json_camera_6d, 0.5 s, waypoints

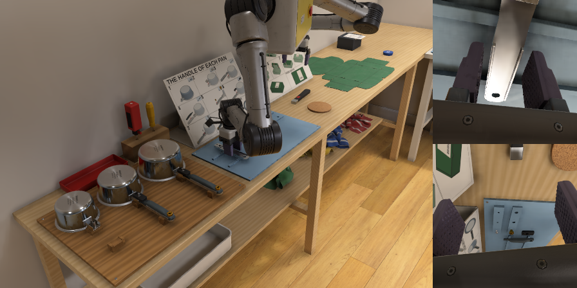R 371 -390 1963, -2 92 40, 91 18 -38, 94. L 63 20 1613, 5 86 51, 66 -41 63, 42. Base. Camera 865, -4 -86 -51
{"right": {"position": [0.371, -0.390, 1.963], "rotation": [0.423, -0.356, 0.833, 0.906, 0.182, -0.383], "gripper": 0.094}, "left": {"position": [0.063, 0.020, 1.613], "rotation": [-0.752, -0.303, 0.585, 0.657, -0.411, 0.632], "gripper": 0.042}, "base": [0.000, 0.000, 0.000]}

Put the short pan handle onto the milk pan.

{"right": {"position": [0.371, -0.390, 1.963], "rotation": [0.430, -0.353, 0.831, 0.903, 0.184, -0.389], "gripper": 0.094}, "left": {"position": [0.064, 0.025, 1.616], "rotation": [-0.747, -0.308, 0.589, 0.663, -0.404, 0.630], "gripper": 0.002}, "base": [0.000, 0.000, 0.000]}
